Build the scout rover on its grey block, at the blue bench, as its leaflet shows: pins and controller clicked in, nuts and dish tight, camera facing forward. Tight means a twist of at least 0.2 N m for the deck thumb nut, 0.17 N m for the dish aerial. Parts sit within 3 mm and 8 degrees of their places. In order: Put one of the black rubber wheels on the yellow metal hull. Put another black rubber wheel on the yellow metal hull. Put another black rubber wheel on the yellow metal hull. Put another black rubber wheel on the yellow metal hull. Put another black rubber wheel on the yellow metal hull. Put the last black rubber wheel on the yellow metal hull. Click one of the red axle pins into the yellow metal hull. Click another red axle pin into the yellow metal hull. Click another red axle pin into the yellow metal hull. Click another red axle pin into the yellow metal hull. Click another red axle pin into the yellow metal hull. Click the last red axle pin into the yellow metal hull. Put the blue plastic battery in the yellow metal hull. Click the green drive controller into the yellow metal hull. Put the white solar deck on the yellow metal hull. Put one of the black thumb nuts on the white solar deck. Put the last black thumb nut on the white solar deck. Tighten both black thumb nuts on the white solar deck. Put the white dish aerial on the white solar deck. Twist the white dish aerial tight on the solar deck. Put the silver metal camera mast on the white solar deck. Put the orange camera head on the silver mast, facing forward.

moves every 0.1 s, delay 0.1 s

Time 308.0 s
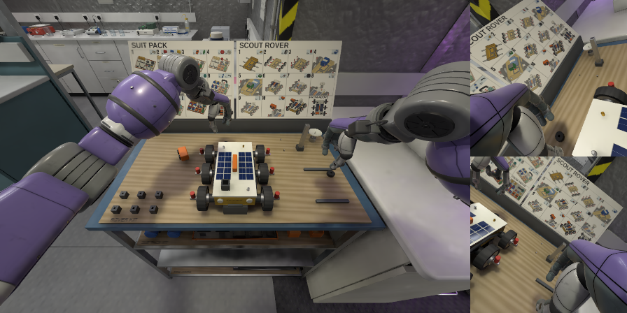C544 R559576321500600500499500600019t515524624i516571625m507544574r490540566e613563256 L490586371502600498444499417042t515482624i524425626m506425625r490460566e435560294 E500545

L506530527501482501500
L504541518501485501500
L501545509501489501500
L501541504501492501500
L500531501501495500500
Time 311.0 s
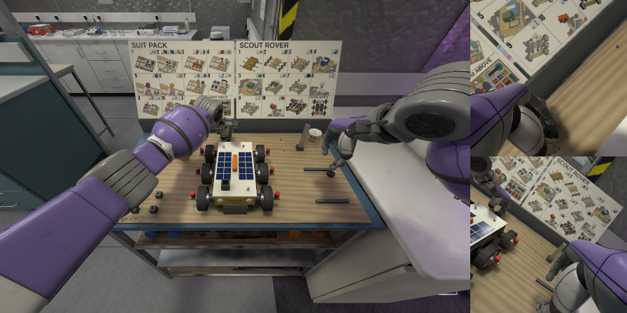C544 R559576321500600500499500600019t515524624i516571625m507544574r490540566e613562256 L492613383499600500474500404017t515470624i524439626m506437625r490459559e450565294 E500545

L500463498r500499498
L501457495500498500500
L500456482500494500500
L500462468500491500500t502486496r500499499
L500476455499490500500
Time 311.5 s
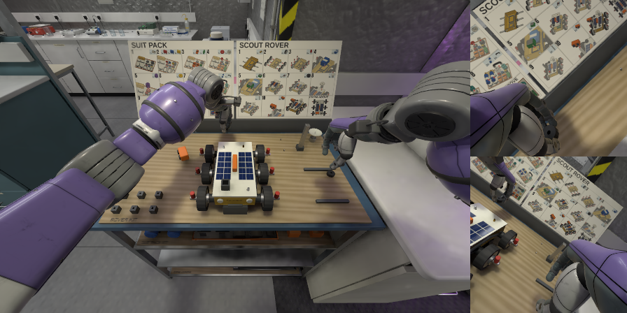C544 R559576321500600500499500600019t515524624i516571625m507544574r490540566e613562256 L492595380499600501478500402017t515470624i524439626m506437625r490458556e444561296 E500545

L501486449499489500500e477512490
L500494453499489500500
L500499464498491501500
L501508478498494501500
L501515492
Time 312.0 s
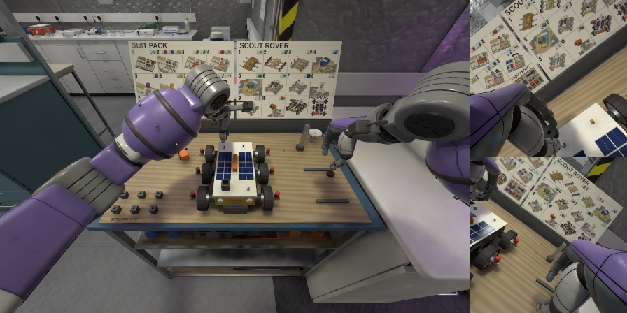C544 R559576321500600500499500600019t515524624i516571625m507544574r490540566e613563256 L492587356499600501498501400017t516470624i524439626m506438625r490457556e434567291 E500545

L500513498499499500500
hold
hold
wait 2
L501501500
L501502500
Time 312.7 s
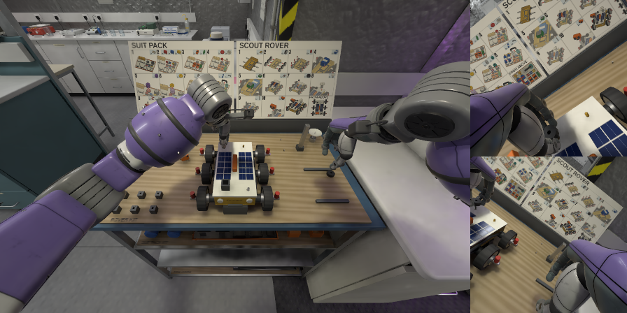C544 R559576321500600500499500600019t515524624i516571625m507544574r490540566e613563256 L492591355499600500499500400017t516470624i524439626m506438625r490457556e434570290 E500545

L501503500
L500504500
L500505500
L500505500
L500504500
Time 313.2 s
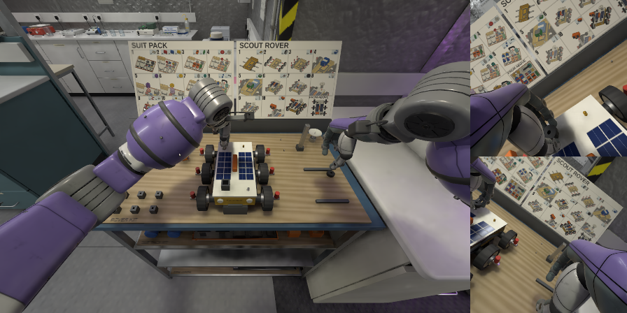C544 R559576321500600500499500600019t515524624i516571625m507544574r490540566e613563256 L492593355499600500499500400017t516470624i524439626m506438625r490457556e434570290 E500545

L500500500
hold
hold
hold
hold
hold
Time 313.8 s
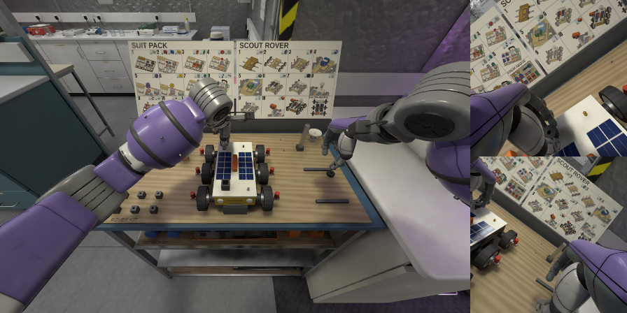C544 R559576321500600500499500600019t515524624i516571625m507544574r490540566e613563256 L492593355499600500499500400017t516470624i524439626m506438625r490457556e434570290 E500545

L500497500
L500494500t500486496i498508497m500507498r500499500
L500495500
hold
hold
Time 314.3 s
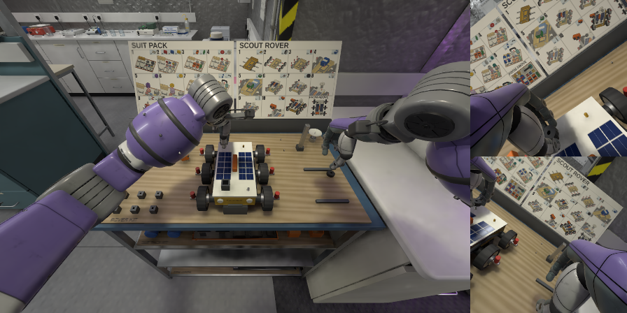C544 R559576321500600500499500600019t515524624i516571625m507544574r490540566e613563256 L492591355499600500499500400017t516470624i524439625m506437626r490457556e434570290 E500545

hold
L499500500501500500500
L499501500502499500500
L500503500
L500504500
L500505500
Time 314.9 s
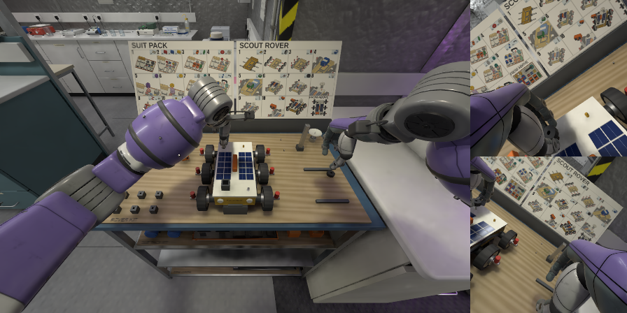C544 R559576321500600500499500600019t515524624i516571625m507544574r490540566e613563256 L492592355499600501500501400017t515470624i524439625m506437626r490457556e434570289 E500545

L500504500
L500504500
L500505500
hold
hold
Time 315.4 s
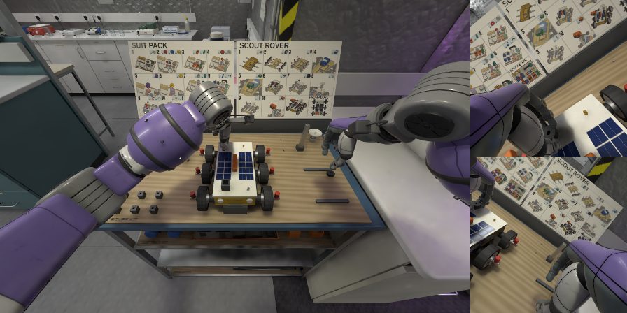C544 R559576321500600500499500600019t515524624i516571625m507544574r490540566e613563256 L492594355499600502500502400017t515470624i524439625m506437626r490457556e434571289 E500545

L500500500
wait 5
L500499500500508500500
L499499499500518500500t502487497i499507498m500507497
L499499499500531500500t502488497
L500499500499542500500i499507498
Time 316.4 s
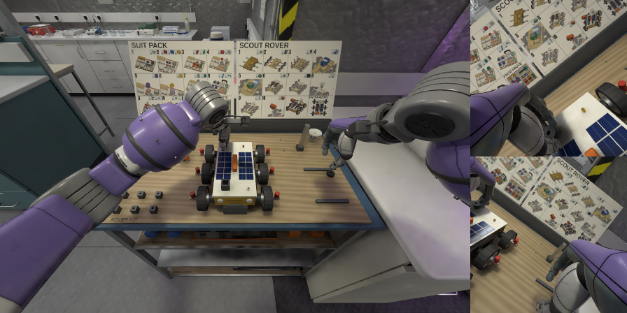C544 R559576321500600500499500600019t515524624i516571625m507544574r490540566e613563256 L492594355499600502488501401017t516470624i524439625m506437626r490457556e431571288 E500545

L500500500499548500500
L500499500500549500500t500488497
L500499500500548500500
L500499500499549500500
L500499500499550500500
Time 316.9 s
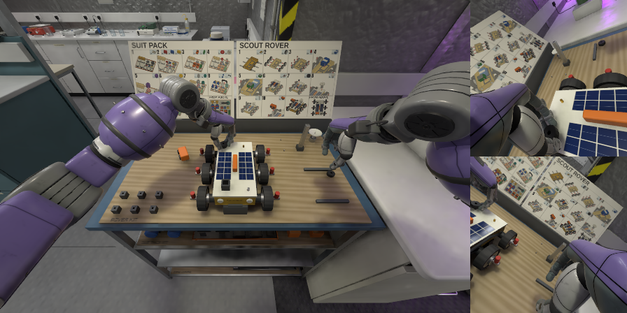C544 R559576321500600500499500600019t515524624i516571625m507544574r490540566e613563256 L492594355499600501419500442017t516471625i524439626m506438625r490457556e426566289 E500545

L500499500500549500500
L500499500500545500500
L500499500500542500500
L500499500500531501500
L501499500501515501500
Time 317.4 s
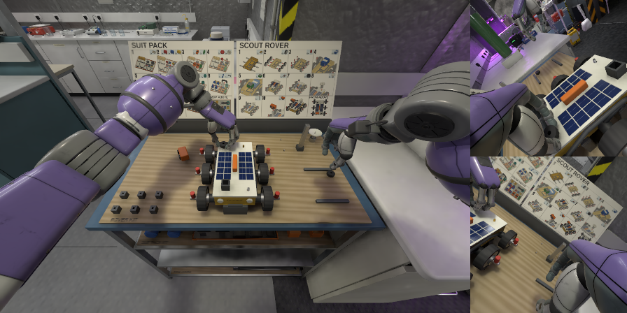C544 R559576321500600500499500600019t515524624i516571625m507544574r490540566e613563256 L492594355500600501402500522018t517471625i524439626m506438625r490457556e442555297 E500545

hold
Lt499488497i499506498m500505498
L500499500500500500500
Rt500498501i500502501m500500501
Rt500490502i501511503m499500513
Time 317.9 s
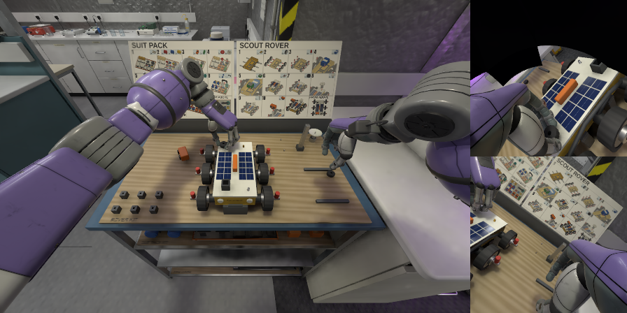C544 R559576321500600500499500600019t515524624i516571625m507544574r490540566e613563256 L492594355500600501406499535018t517471625i524439625m506438625r490457556e446551299 E500545

Rt500478502i501522502m498516537
Rt500470499i505528499m499540547
Rt500474497i505521497m500560536
Ri507513497m502543515
Rm501526501
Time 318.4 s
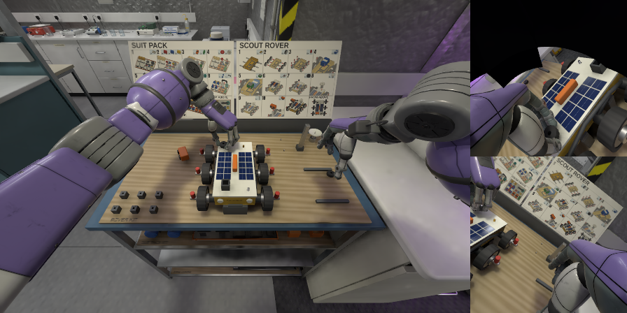C544 R559576321500600500499500600081t515494625i520601626m505580624r490540566e613563256 L492594355500600501406499535018t517471625i524439625m506438625r490457556e446551299 E500545

Rm501510499
hold
Rm500502500
Rt500506501i500498500m500497500 Lt498490497i499504498m500504498
R502502501500497500500t500512501i500492501m500491500 Lt499496499i500502499m500502499
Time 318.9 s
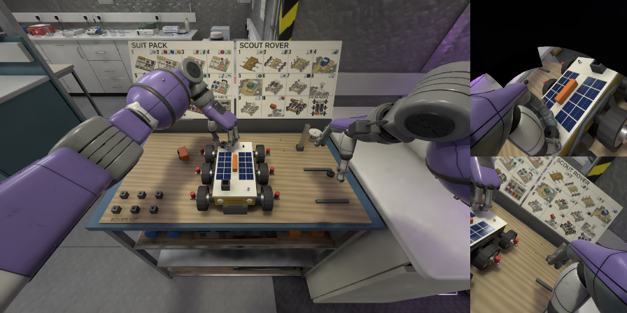C544 R559576321500600500499500600096t515488623i524604625m506606625r490540566e613563256 L492594355500600501406499535018t517471625i524439625m506438625r490457556e446551299 E500545

R504504503500494500500t500515501i500489500m500488500 L500499500500501500500t500501500i500499500m500499500
R507507505500490500500t500512500m500488500 Li500499500m500499500
R508509507500487500500t500512500i500497498m500488500 Lt500502500i500498500m500498500
R510511508500484500500t500513500i500495499m500488500 Lt500502500i500498500m500498500
R511512509500482500500t500512500i500489500m500488500 Lt500505500i500494500m500495500r500501501
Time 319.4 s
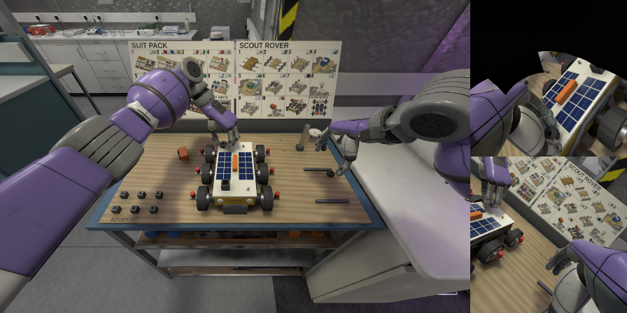C544 R561580323501600499482501598067t515508624i524592625m506589625r490540566e615562252 L492594355500600501407499536022t517474625i524437625m507436626r490457556e447551299 E500545

R511513510500481501500t500505500i500488500m500488500 Lt499506500i500491500m500492500r500502505
R511512510501481501500t500503500i500488500m500495500 Lt499504500m500494500r500503506
R511512510501481500500t500502500i500495500m500496500 Li499496500r500502507
R512513509500482500500t500498500i500499500m500499500 Lr500501505
R511513509500481500500t500508499i500497500m500494499r500500499 Lt499499500r500500504
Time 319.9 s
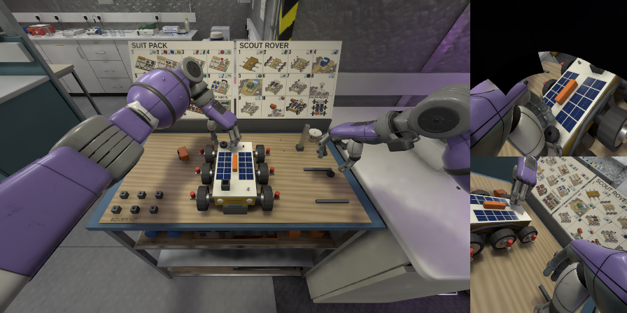C544 R567586328500600500449500586045t515517624i524577625m506577625r490540566e617561248 L492594355500600501407499536036t516479625i524428625m507428626r490460563e447551299 E500545

R511513510500481500500t500501500i500498500m500499500r499500500
R511512510500481500500t500508499i500495499m500496499r500500499
R512513510500481500500t500498500i500500499m500502500r500500501
R511512509501481500500i500501500
R511513509501481499500
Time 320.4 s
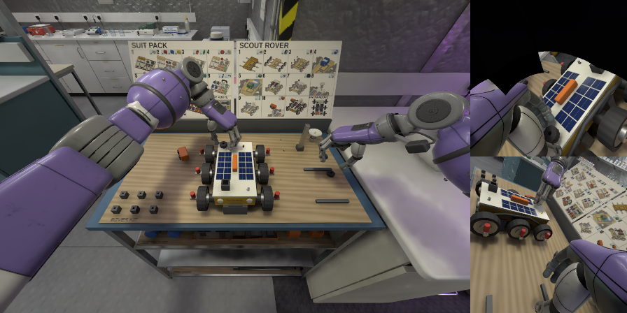C544 R574593333500600500423500564038t515521624i524574625m506574625r490540566e615564252 L492594355500600501407499536035t515478625i523428625m507428626r490460566e447551299 E500545

R511512510500481499500
R511513510500481500500
R511512510500481500500
R511513509500481499500
R512513510500481499500
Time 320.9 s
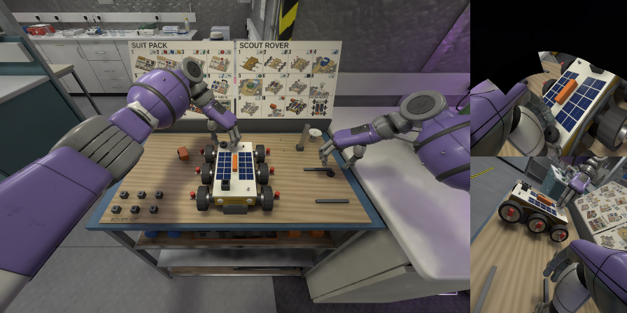C544 R579600338499600500406500533042t515519624i524576625m506575625r490540566e609566261 L492594355500600501407499536035t515478625i523428625m507428626r490460566e447551299 E500545

R511514510500482499500
R509515509501484500500
R508516507500486500500
R506517505500490499500
R503516503500495499500
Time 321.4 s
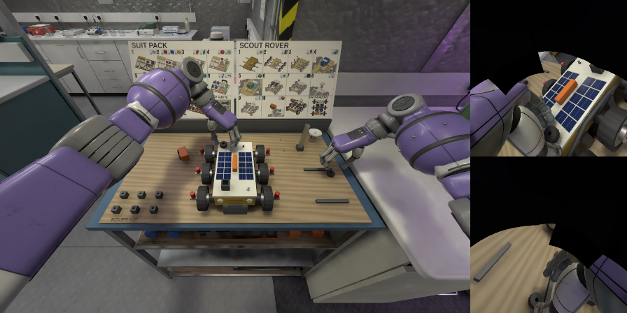C544 R585608343499600500400499504042t515519624i524576625m506575625r490540566e600563273 L492594355500600501407499536035t515478625i523428625m507428626r490460566e447551299 E500545

R502511501500498499500
R501504500
hold
hold
R500506500501500500500t500502500i500498500m500499500
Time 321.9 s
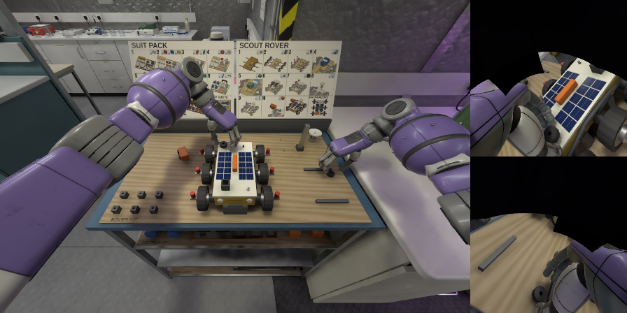C544 R585612343500600500400500501042t515519624i524576625m506575625r490540566e597563276 L492594355500600501407499536035t515478625i523428625m507428626r490460566e447551299 E500545

R499512499t500505500i500495500m500496500
R499513499
R500511500t500504500i500495500m500496500
R500507500t500503500i500495500m500496500
Rt500503500i500495500m500496500
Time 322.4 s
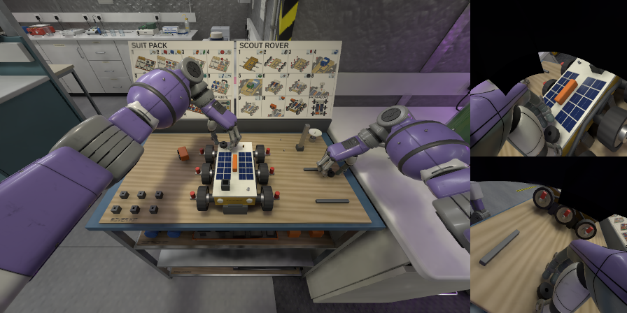C544 R585617343500600501400500501031t515524624i524570625m506571625r490540566e597565275 L492594355500600501407499536035t515478625i523428625m507428626r490460566e447551299 E500545

Rt500503500i500495500m500496500
Rt500503500i500495500m500496500
Rt500503500i500495500m500496500
Rt500504500i500495500m500496500
Rt500499500i500499500m500496501
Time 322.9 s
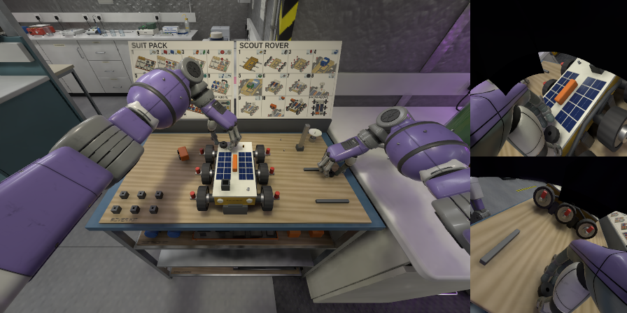C544 R585617343500600501400500501021t515527624i524563626m506564625r490540566e596565275 L492594355500600501407499536035t515478625i523428625m507428626r490460566e447551299 E500545

Ri500501500m500496501
Rt500503499i499497499m500500499
Rt500510498i499494498m500499498r500500498
Rt500511498r500500497
Rt501508498i500496499
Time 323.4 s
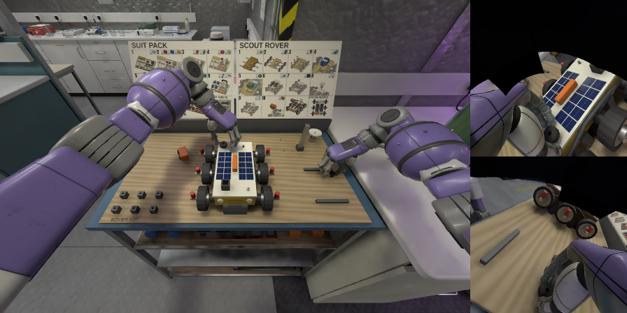C544 R585617343500600501400500501019t515528624i524562625m506563625r490540566e596565275 L492594355500600501407499536035t515478625i523428625m507428626r490460566e447551299 E500545

R500499500t502509498i499494499m500497499r500500497
R500494500t502510498m500496499r500500497
R498488500i499493498
R490486497r500500497
R480487492500502500500t501511497
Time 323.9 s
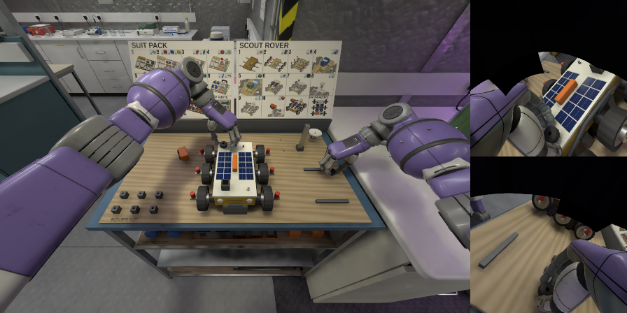C544 R584614343500600501400500501018t515529624i524561626m506563625r490540561e597565275 L492594355500600501407499536035t515478625i523428625m507428626r490460566e447551299 E500545

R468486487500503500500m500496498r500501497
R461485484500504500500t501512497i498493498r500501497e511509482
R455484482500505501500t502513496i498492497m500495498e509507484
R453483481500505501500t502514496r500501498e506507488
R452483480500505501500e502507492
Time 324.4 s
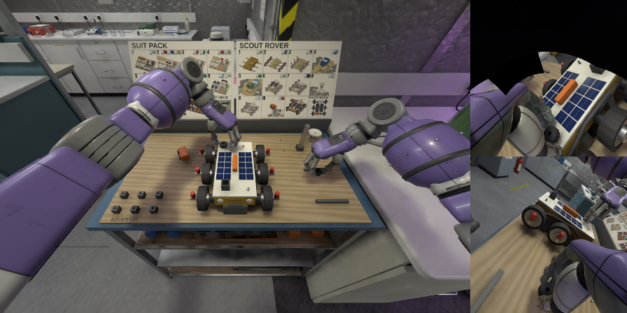C544 R565606335501600501400501508018t515529624i524561626m506562624r490541557e602569267 L492594355500600501407499536035t515478625i523428625m507428626r490460566e447551299 E500545

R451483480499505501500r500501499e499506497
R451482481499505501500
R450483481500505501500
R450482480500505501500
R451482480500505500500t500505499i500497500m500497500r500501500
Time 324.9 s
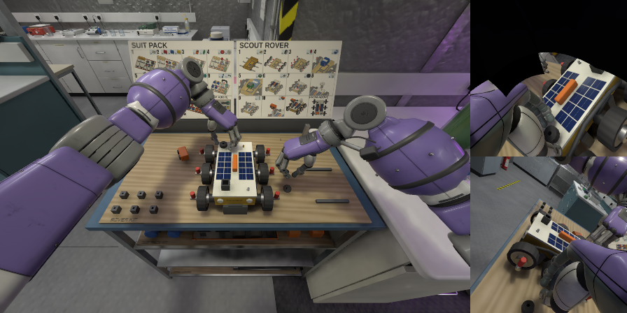C544 R539596325501600501401501517001t517540621i523554623m506558623r490543556e601572266 L492594355500600501407499536035t515478625i523428625m507428626r490460566e447551299 E500545

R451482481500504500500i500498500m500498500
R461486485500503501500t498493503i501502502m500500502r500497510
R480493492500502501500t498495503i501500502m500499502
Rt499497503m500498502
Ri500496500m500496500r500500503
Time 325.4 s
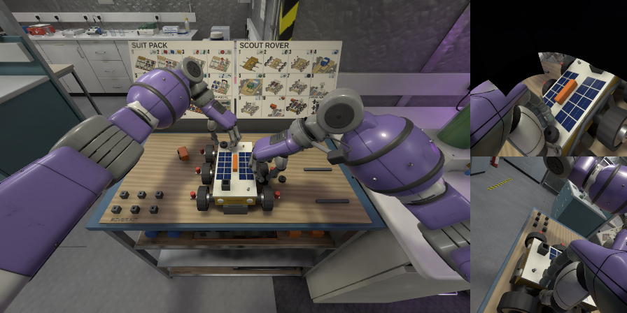C544 R521590318501600501403501523004t515537623i524555625m506557625r490540564e594574272 L492594355500600501407499536035t515478625i523428625m507428626r490460566e447551299 E500545

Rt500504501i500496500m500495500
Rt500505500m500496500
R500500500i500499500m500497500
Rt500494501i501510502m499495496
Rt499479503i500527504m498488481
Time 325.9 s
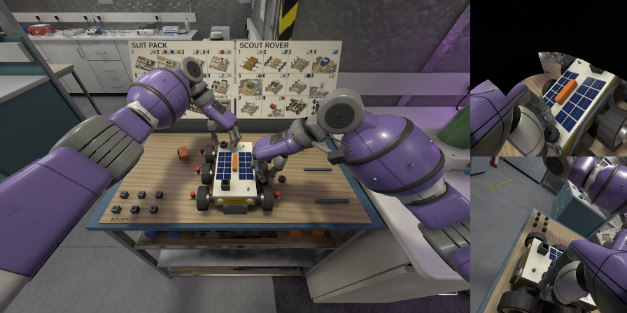C544 R521590318500600501403500523000t515541625i524551626m506551625r490540566e594574271 L492594355500600501407499536035t515478625i523428625m507428626r490460566e447551299 E500545

Rt499466502i496543501m499488463
Rt501462499i493538498m500495460
Rt501469497i492527495m501503472
Rt500478496i494516496
Rt500488497m501502496
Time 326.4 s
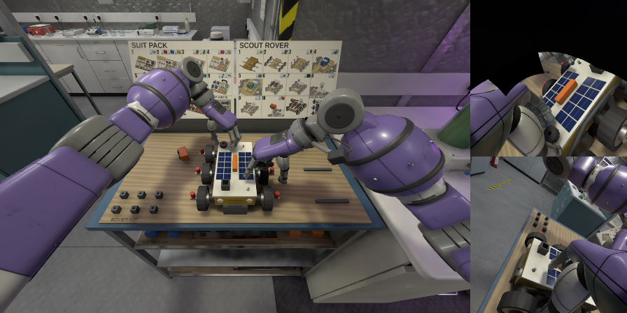C544 R521590318500600501403500523060t515496625i518600626m505541579r490540566e594574271 L492594355500600501407499536035t515478625i523428625m507428626r490460566e447551299 E500545

Rm501502497
hold
Ri500498501m500501498
R501500501502499500500t500505501i500487502
R504500503504497500500t500511501i500482502
R507501505506494501500t500512501
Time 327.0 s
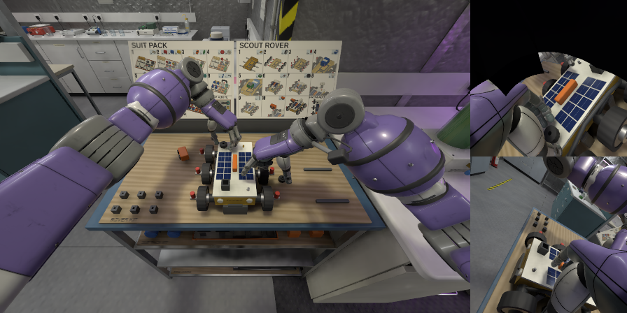C544 R521590318500600502403500522069t515489623i515602625m506544575r490540566e595574271 L492594355500600501407499536035t515478625i523428625m507428626r490460566e447551299 E500545

R509501506508492502500t500513500i500489500
R511502507511490502500t500512500i500488500
R513501509512489502500t500512500i500489500
R514502510513488502500t500512500i500495500
R515502510513488502500t500501500i500498500
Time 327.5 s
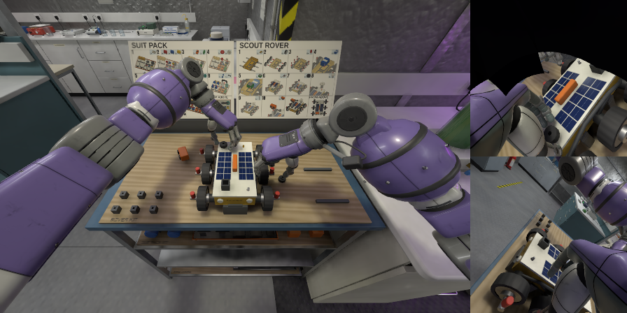C544 R526590322496598518400495507037t515509624i515579626m506543575r490540566e598574267 L492594355500600501407499536035t515478625i523428625m507428626r490460566e447551299 E500545

R514502509514488502500t500511499i501487498m500500498r500500499
R514502510514488502500t499500500i500499500m500500499r500501500
R514503510513488502500t500504500
R516502511513488502500m500500501r500500501
R515502510514488502500
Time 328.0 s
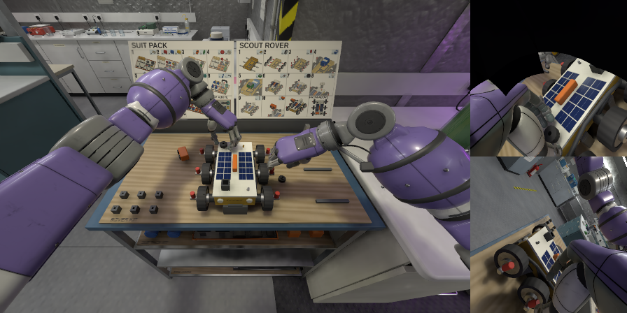C544 R533591328486591540402492483027t515517624i516574625m506543573r490541566e603574261 L492594355500600501407499536035t515478625i523428625m507428626r490460566e447551299 E500545

R515502510514488502500
R514504510513488502500
R514506511513488502500
R512514510513489501500
R509524509511490501500
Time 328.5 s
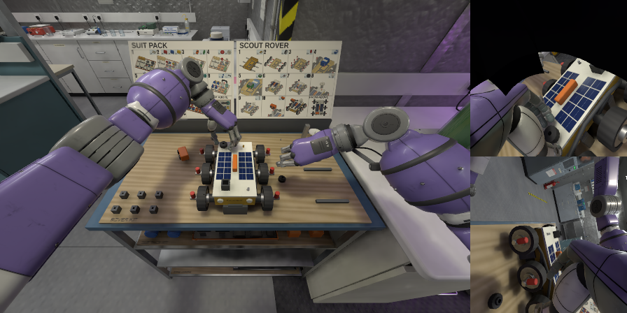C544 R540592334472578556408496460027t515518624i515576626m506543574r490540566e605576257 L492594355500600501407499536035t515478625i523428625m507428626r490460566e447551299 E500545

R505531506507493501500
R501534503
R499531501
R499525500501500499500
R499514500
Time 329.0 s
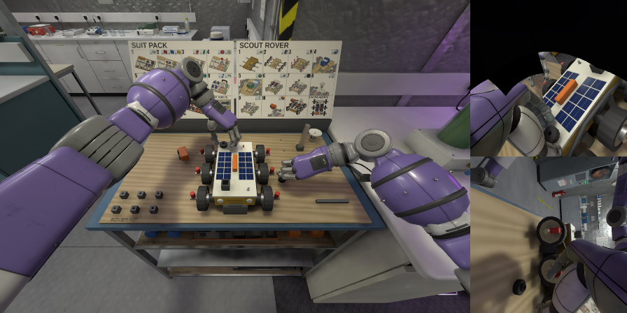C544 R542607337465571561413499450027t515518624i515576626m506543574r490540566e602582254 L492594355500600501407499536035t515478625i523428625m507428626r490460566e447551299 E500545

R500507499500500500500
R500501500
hold
hold
hold
R500508499t500504500i500496500
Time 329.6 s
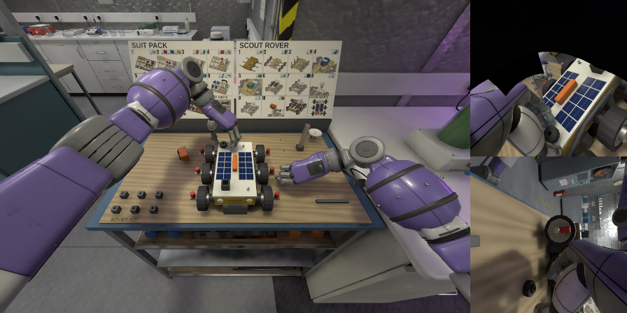C544 R542611337465571561413500450027t515518624i515576626m506543574r490540566e601583254 L492594355500600501407499536035t515478625i523428625m507428626r490460566e447551299 E500545

R500515499t500506500i500495500
R500518499i500495500
R500516500t500505500i500495500
R500510500t500504500i500495500
Rt500504500i500495500
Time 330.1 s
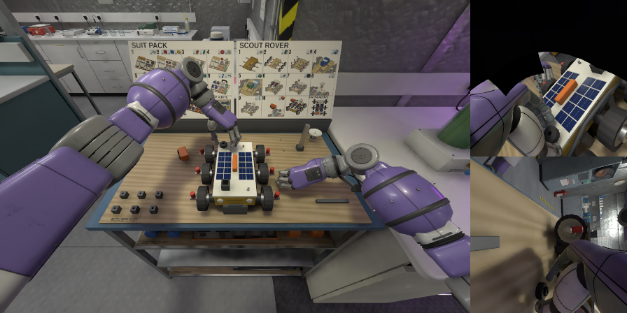C544 R542618337465571561413500450019t515524624i516571626m506543574r490540566e599585253 L492594355500600501407499536035t515478625i523428625m507428626r490460566e447551299 E500545

Rt500504500i500494500
Rt500505500i500494500
Rt500505500i500493500
Rt501505500i501492500
Rt501504499i501493498r500500499
